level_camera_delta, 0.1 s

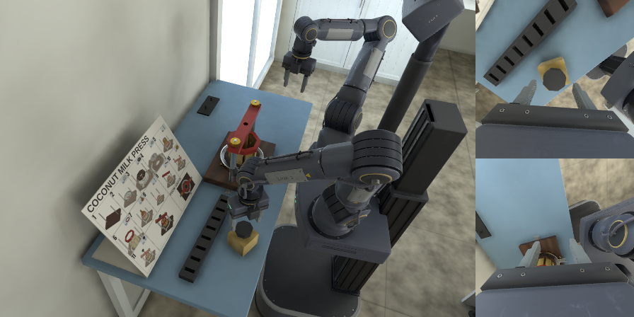R 266 736 1116, 1 100 0, 87 -1 -49, 59. L 83 882 591, 0 100 0, 92 0 40, 73. Base. Camera 1005, 5 72 70, 100 -7 0

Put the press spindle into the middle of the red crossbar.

R500500500 L500500500500500500503 B500500500
